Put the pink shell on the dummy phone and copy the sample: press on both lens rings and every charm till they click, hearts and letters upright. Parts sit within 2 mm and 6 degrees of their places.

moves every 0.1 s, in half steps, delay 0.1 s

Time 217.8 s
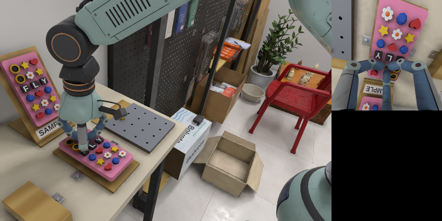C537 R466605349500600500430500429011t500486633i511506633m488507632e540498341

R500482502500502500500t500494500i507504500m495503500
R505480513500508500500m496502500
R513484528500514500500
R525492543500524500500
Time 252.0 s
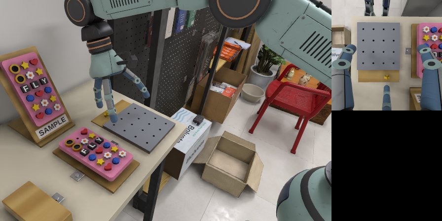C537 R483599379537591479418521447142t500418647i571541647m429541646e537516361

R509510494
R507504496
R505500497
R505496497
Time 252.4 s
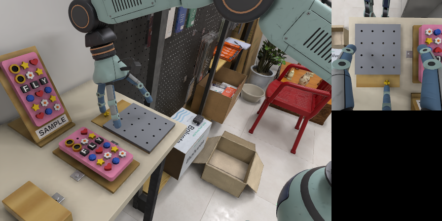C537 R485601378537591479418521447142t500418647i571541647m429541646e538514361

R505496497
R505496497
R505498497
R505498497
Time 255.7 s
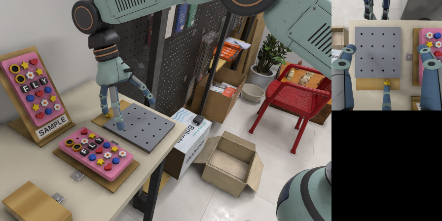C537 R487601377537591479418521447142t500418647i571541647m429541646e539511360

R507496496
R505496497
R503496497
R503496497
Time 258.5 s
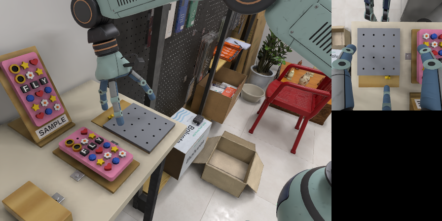C537 R488598376537591479418521447142t500418647i571541647m429541646e540508360

R509506494
R505504497
R505502497
R503502495
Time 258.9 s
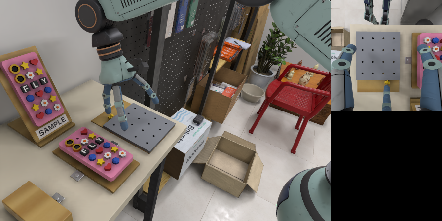C537 R489599375537591479418521447142t500418647i571541647m429541646e540507360

R503502497
R503502497
hold
R501500498
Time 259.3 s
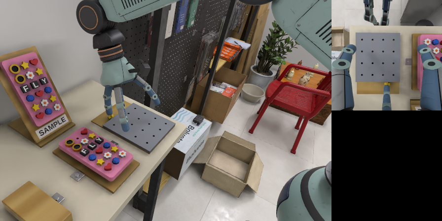C537 R490599374537591479418521447142t500418647i571541647m429541646e541506359

hold
R502500500
hold
R498498500
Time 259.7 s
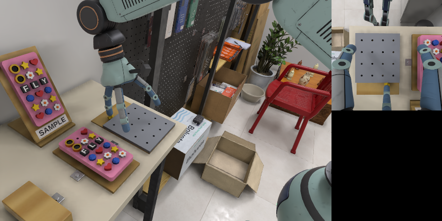C537 R491600374537591479418521447142t500418647i571541647m429541646e541506359

R497494503
R495490503
R493488506
R488488509
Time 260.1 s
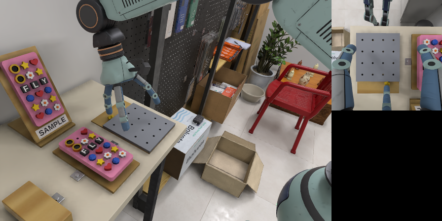C537 R490598375537591479418521447142t500418647i571541647m429541646e541506359

R481490515
R476496518
R477500518
R486502511
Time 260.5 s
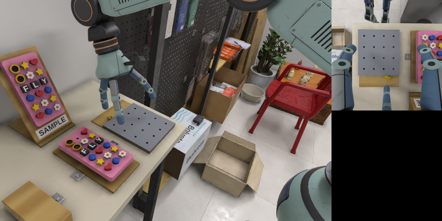C537 R486596377537591479418521447142t500418647i571541647m429541646e539510360

hold
R500500500
hold
hold
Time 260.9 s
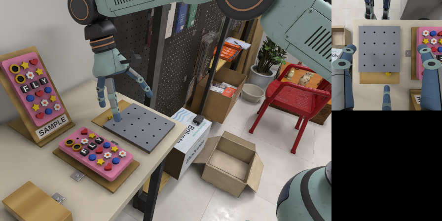C537 R484596379537591479418521447142t500418647i571541647m429541646e538513361

hold
Rt500512500i489494500m511494500
hold
R498500500t500511500m510494500
Rt500507499i492495499m509495499
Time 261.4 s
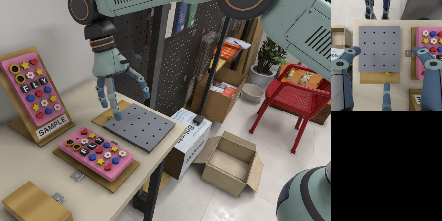C537 R484596379537591479418521447126t500429647i561536647m439535647e538513361

Rt500506500i491494500m510494500
Rt500505500i490494500m510494500
Rt500506500i490494500m511494500
Rt500507500i490494500m510494500
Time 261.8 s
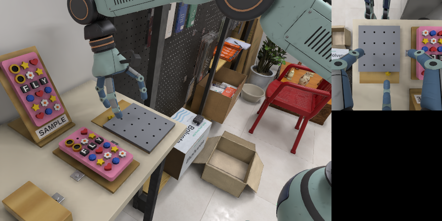C537 R484596379537591479418521447102t500437647i550529647m451528647e538513361

Rt500508500i490494500m510494500
Rt500508500i490494498m510494496
Rt500508500i490494494m510494493
Rt500509500i489494490m512493487
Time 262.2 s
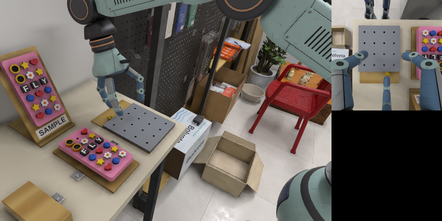C537 R484596379537591479418521447079t500446647i539522646m462522645e538513361

Rt500509500i489494488m511494490
Rt500512494i490495491m510494493
Rt500512490i491495496m509495498
Rt500512487i492495498m505497499
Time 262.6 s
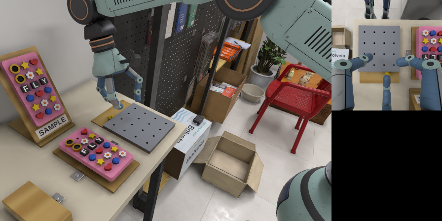C537 R484596379537591479418521447047t500461642i525514633m477513633e538513361

Rt500511491i495497500m505497500
Rt500509495i496498500
Rt500507499
Rt500505500
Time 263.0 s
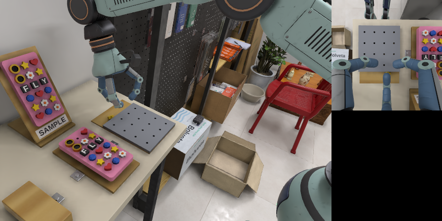C537 R484596379537591479418521447032t500472633i519511633m481511633e538513361

Rt500505500
Rt500504499i498499499m502499499
Rt500505498i495497497m505497497
R500502500t500502500i500499500m500500499
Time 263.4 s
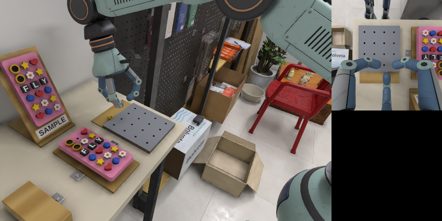C537 R484596379537591479418521447024t500479632i517510632m483510632e538513361

R498502500i501500501m499501501
R498502500500498500500t500499501
R496502501498496500500
R496502501499496502500i501501500m499500500
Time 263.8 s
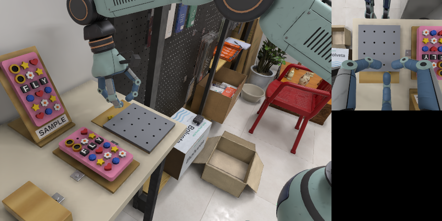C537 R484597379537591479418521446025t500479633i518510633m483510633e537514361

R497502503499494502500
R497502503497492503500
R497504503495490503500
R495504503495488503500
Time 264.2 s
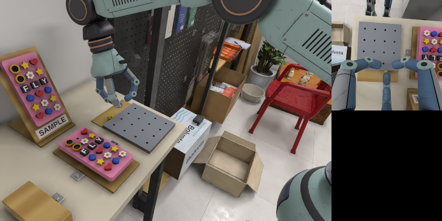C537 R483597379536591479422517441026t500479633i518511633m482510633e537515361

R494504501495488503500
R494504501495486503500
R495502503495484505500
R495504503493484506500
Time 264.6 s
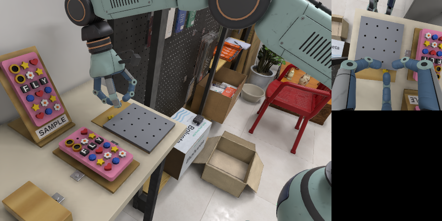C537 R482598380536591479427514433026t500479633i518511633m482510633e536517361

R495504503493484506500
R493504504493482506500
R493502504491482506500
R495504503491482506500
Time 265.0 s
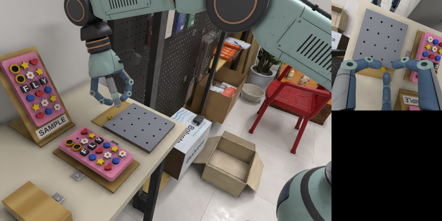C537 R480599381535591479436507424026t500479633i518511633m482510633e536519362

R495504503491482506500
R492502502493480506500
R492502502493480506500
R492502502491480506500
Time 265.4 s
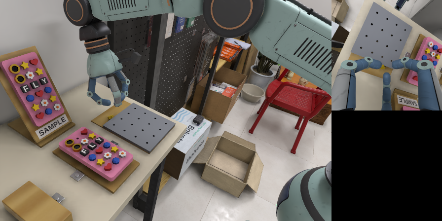C537 R479599381534591478449498414026t500479633i518511633m482510633e535522362

R495502503491482506500
R493502504493482506500
R493504504493482506500
R495506503493482506500
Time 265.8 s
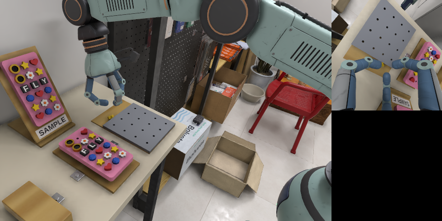C537 R477600382534591477460492409026t500479633i518511633m482510633e535525363

R495508503493484506500
R494508501493486506500
R494510501493486504500
R495512503495486503500
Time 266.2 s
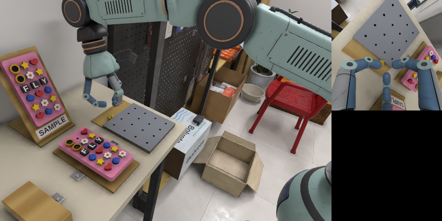C537 R476601382533591476472485405026t500479633i518511633m482510633e534528363

R495514503495488503500
R495512503495490503500
R497514503497492503500
R496514501499492502500
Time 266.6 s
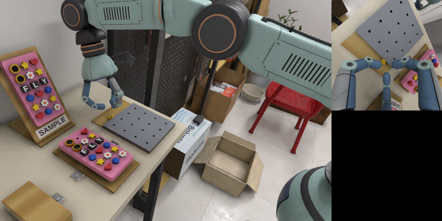C537 R475605383533591475481481404026t500479633i518511633m482510633e533534364

R496512501499494502500
R496514501
R497512503
R499508502
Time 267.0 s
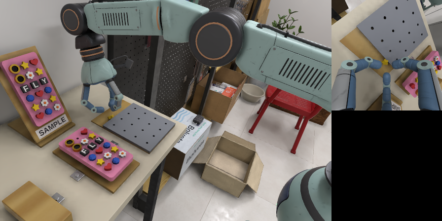C537 R474607383533591476484480403026t500479633i518511633m482510633e532538364

R498506500
R500506500
R500504500
hold
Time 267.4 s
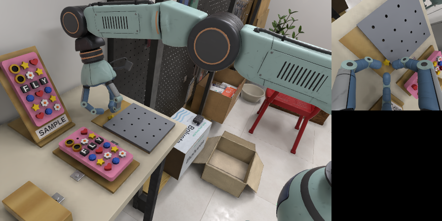C537 R474608383533591476484480403026t500479633i518511633m482510633e532540364

hold
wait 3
R505512495t500505500i496497500m504498500
R510524489
R510524491t500505500i495497500m504498500
